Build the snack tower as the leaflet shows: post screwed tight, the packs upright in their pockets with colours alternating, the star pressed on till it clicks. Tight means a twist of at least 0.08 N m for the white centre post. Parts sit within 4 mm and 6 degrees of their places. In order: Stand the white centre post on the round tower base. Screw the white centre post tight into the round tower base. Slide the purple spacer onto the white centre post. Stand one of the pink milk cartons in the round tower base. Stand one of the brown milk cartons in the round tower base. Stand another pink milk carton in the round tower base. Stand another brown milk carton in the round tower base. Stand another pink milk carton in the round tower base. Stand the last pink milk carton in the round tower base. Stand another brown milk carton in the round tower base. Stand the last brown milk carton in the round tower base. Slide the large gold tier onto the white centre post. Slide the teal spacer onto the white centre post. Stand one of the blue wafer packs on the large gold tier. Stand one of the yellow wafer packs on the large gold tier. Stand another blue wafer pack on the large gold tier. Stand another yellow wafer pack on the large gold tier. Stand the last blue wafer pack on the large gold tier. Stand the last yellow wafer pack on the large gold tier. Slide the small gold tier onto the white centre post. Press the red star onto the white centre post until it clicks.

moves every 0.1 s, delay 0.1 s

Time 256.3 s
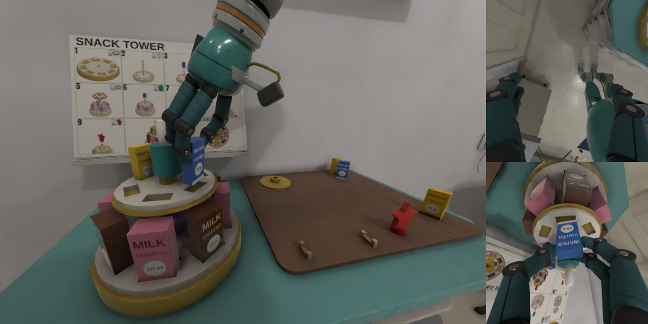C518 R482515312455588518461499408025t500480645i512526646m488516645e577440318 L405489222500600500582500557126t500575645i512426647m488426647e390448151 E465518

R496499503495506493500m500499500
R497499503496506494500
R498500502497505495500
Re493495499
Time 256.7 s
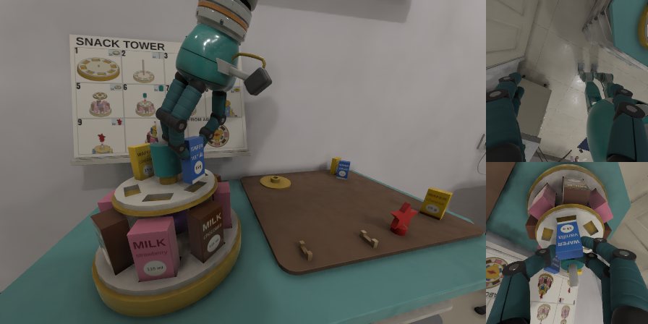C518 R481515313465592516453497412025t500480645i512526646m488516646e572439319 L405489222500600500582500557126t500575645i512426647m488426647e390448151 E465518

R500500501
hold
hold
hold
R499501500500500498500
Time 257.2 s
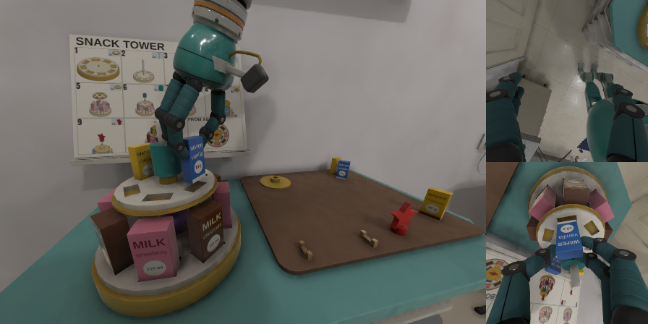C518 R481515313466593516452497412025t500480645i512526646m488516646e570437319 L405489222500600500582500557126t500575645i512426647m488426647e390448151 E465518

R498503500501500494500
R496504500501500492500
R495504500501500491500
R495503499501500491500
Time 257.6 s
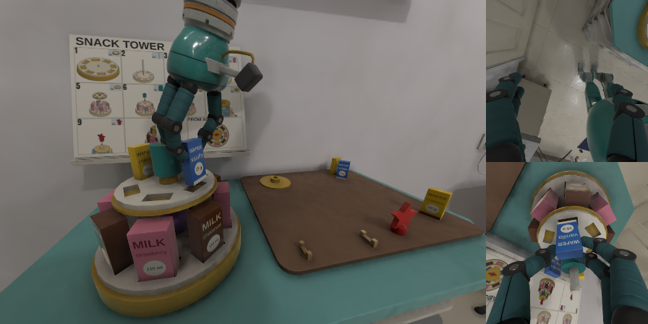C518 R480516313473595516452501412025t500480645i512526646m488516646e565436319 L405489222500600500582500557126t500575645i512426647m488426647e390448151 E465518

R495503499501500491500
R495503500500500493500
R497503500
R499503500
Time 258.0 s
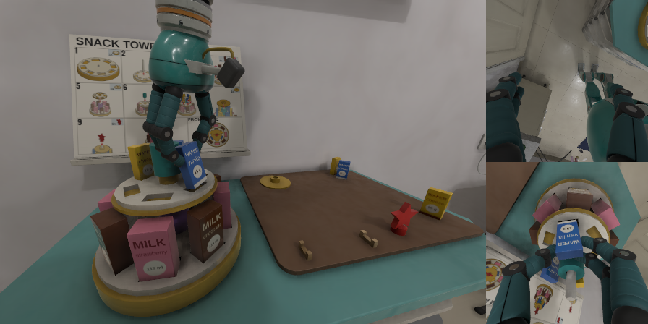C518 R478517313486597517452508412025t500480645i512526646m488516646e555436319 L405489222500600500582500557126t500575645i512426647m488426647e390448151 E465518

R498502499
R499501499500500502500i500485495m500501500
R502500499500500506500
R506501500499500510500
